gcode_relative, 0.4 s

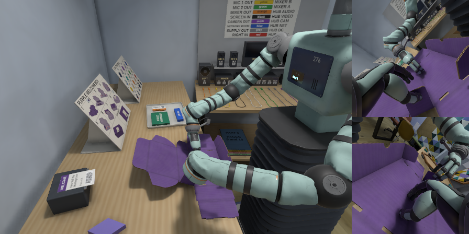R 458 -37 14, 0 0 -100, 9 100 0, 33, tips 13 18 104, 17 63 105, 4 63 105. L 490 90 70, 0 -28 -96, 3 96 -28, 36, tips 13 -15 105, 18 -64 105, 4 -64 105. Base. Camera 600 625 590, -8 -87 -48, -100 10 -2

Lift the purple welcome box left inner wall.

T1 G91 G1 X0.0 Y0.0 Z0.0 A0.0 B0.0 C0.0 S35.5
T2 G91 G1 X-14.1 Y36.0 Z28.9 A-9.2 B0.2 C16.3 S36.7
